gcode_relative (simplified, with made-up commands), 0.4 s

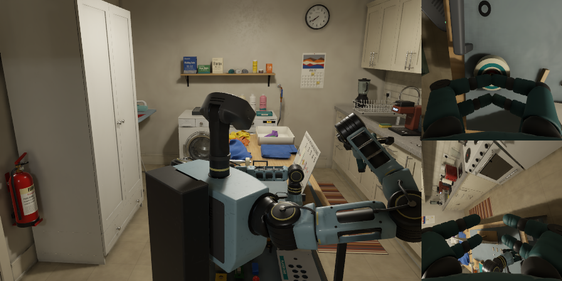R 539 -229 392, 79 0 -61, -57 -36 -74, 30, tips 19 -23 109, 19 23 109, -19 23 109, -19 -23 109. L 543 74 26, 0 0 -100, 61 79 0, 0, tips 19 5 106, 19 -7 106, -19 -6 109, -19 7 108. Base. Camera -523 -665 738, 61 75 -26, 77 -63 -1

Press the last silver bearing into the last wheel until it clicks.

T1 G91 G1 X0.0 Y0.0 Z0.0 A0.0 B0.0 C0.0 S30.3
T2 G91 G1 X0.0 Y0.2 Z-2.2 A0.3 B0.1 C-0.1 S0.0
T2 M100 (thumb) 0.0 -0.2 -1.0
T2 M100 (index) 0.0 1.1 -1.1
T2 M100 (middle) 0.0 1.6 -0.5
T2 M100 (ring) 0.0 -1.0 -1.3
